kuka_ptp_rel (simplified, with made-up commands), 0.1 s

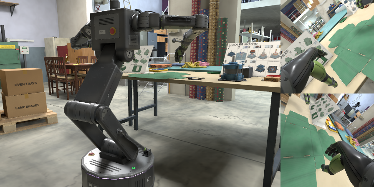R joints 84 66 -96 103 96 -34 -16, 510 -234 906, 11 11 -99, 68 71 16, 41, tips 15 19 124, 21 75 125, 4 75 125, -13 75 122, -27 77 109. L joints 40 68 -49 123 51 -46 28, 471 219 907, 22 -12 -97, -85 46 -25, 96, tips 15 12 123, 21 -102 125, 4 -106 125, -12 -107 122, -28 -104 102. Torso joints 397. Base. Camera -1125 -916 968, 83 53 -18, 54 -84 -1

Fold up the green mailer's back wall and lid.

R: PTP_REL {A1 -0.87, A2 -1.68, A3 1.59, A4 -6.31, A5 4.32, A6 -4.35, A7 -7.65}
R: GRIP(40.8)
L: PTP_REL {A1 -1.59, A2 -1.37, A3 -0.35, A4 3.12, A5 -4.05, A6 -1.95, A7 2.98}
